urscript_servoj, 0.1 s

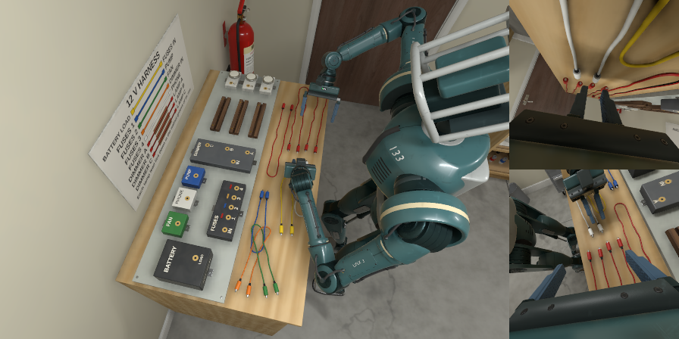R joints 23 100 -40 127 126 -53 108, 305 -274 150, 4 62 -79, 100 -9 -2, 110. L joints 26 19 -58 110 52 -57 157, 344 -111 45, 8 -79 -61, 99 10 0, 24. Torso joints 454. Base. Camera 386 553 1019, 10 -52 -85, -98 -21 1
servoj([0.3949, 1.7488, -0.7010, 2.2184, 2.2021, -0.9282, 1.8914]) # right
rq_move(0) # right
servoj([0.4531, 0.3265, -1.0144, 1.9205, 0.9026, -0.9956, 2.7460]) # left
rq_move(199) # left
set_torso([0.454])
set_base([0.000, 0.000, 0.0000])

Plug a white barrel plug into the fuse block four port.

servoj([0.3954, 1.7493, -0.7008, 2.2182, 2.2031, -0.9287, 1.8909]) # right
servoj([0.4246, 0.3152, -1.0203, 1.8711, 0.9177, -0.9189, 2.6853]) # left
